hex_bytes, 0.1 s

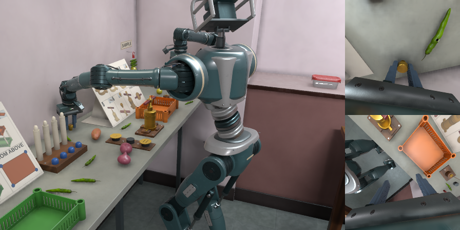R 48 398 1600, 0 100 0, -64 0 77, 70. L -482 620 1416, -9 99 12, -78 0 -63, 26. Base. Camera 642, 1 36 93, 100 -3 0

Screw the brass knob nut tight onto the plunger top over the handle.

8008008008008008005C17EF80179B800800800DA7800800800
